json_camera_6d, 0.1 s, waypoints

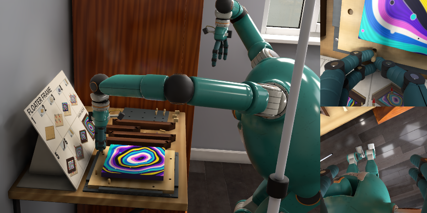R 253 -203 1799, -5 93 37, 40 -32 86, 113, tips 0 -65 145, 12 64 147, -12 65 146. L -212 143 1487, -5 93 37, 16 37 -91, 0, tips 0 9 145, 12 -8 147, -12 -2 145. Base. Camera 736, 5 -93 -36
{"right": {"position": [0.253, -0.203, 1.799], "rotation": [-0.913, -0.194, 0.359, 0.405, -0.315, 0.858], "gripper": 0.113, "thumb": [0.000, -0.065, 0.145], "index": [0.012, 0.064, 0.147], "middle": [-0.012, 0.065, 0.146]}, "left": {"position": [-0.212, 0.143, 1.487], "rotation": [0.985, -0.013, 0.172, 0.164, 0.373, -0.913], "gripper": 0.000, "thumb": [0.000, 0.009, 0.145], "index": [0.012, -0.008, 0.147], "middle": [-0.012, -0.002, 0.145]}, "base": [0.000, 0.000, 0.000]}

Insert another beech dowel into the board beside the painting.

{"right": {"position": [0.253, -0.203, 1.799], "rotation": [-0.911, -0.184, 0.369, 0.410, -0.312, 0.857], "gripper": 0.112, "thumb": [0.000, -0.065, 0.145], "index": [0.012, 0.063, 0.148], "middle": [-0.012, 0.065, 0.146]}, "left": {"position": [-0.210, 0.145, 1.487], "rotation": [0.987, -0.056, 0.153, 0.162, 0.425, -0.890], "gripper": 0.000, "thumb": [0.000, 0.003, 0.142], "index": [0.012, 0.001, 0.143], "middle": [-0.012, -0.001, 0.144]}, "base": [0.000, -0.001, 0.000]}
